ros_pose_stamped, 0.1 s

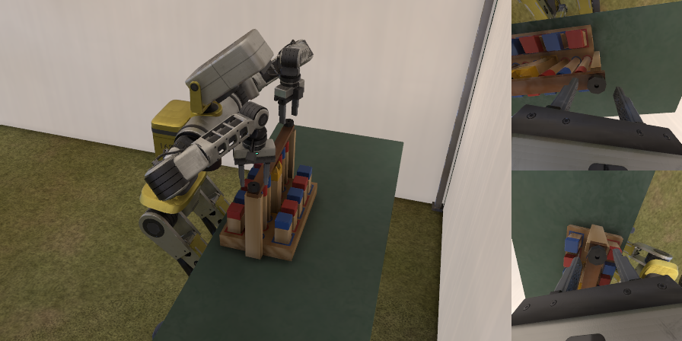R 273 -228 295, 0 0 -100, -90 -43 0, 55. L 272 160 297, 0 -1 -100, 33 94 -1, 63. Base. Camera 641 -1367 1162, -25 78 -57, 95 30 0
right_pose: {position: {x: 0.2731, y: -0.2282, z: 0.2945}, orientation: {x: 0.846, y: -0.533, z: -0.001, w: 0.000}}
right_gripper: {position: 0.0554}
left_pose: {position: {x: 0.2715, y: 0.1596, z: 0.2970}, orientation: {x: 0.167, y: 0.986, z: -0.005, w: 0.003}}
left_gripper: {position: 0.0627}
base: {forward: 0.0000, left: 0.0000, turn_left: 0.000}

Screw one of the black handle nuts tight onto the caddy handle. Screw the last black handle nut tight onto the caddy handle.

right_pose: {position: {x: 0.2731, y: -0.2463, z: 0.3305}, orientation: {x: 0.847, y: -0.532, z: -0.001, w: 0.001}}
right_gripper: {position: 0.0744}
left_pose: {position: {x: 0.2581, y: 0.1802, z: 0.3320}, orientation: {x: 0.167, y: 0.986, z: -0.004, w: 0.003}}
left_gripper: {position: 0.0746}
base: {forward: 0.0001, left: 0.0000, turn_left: 0.000}
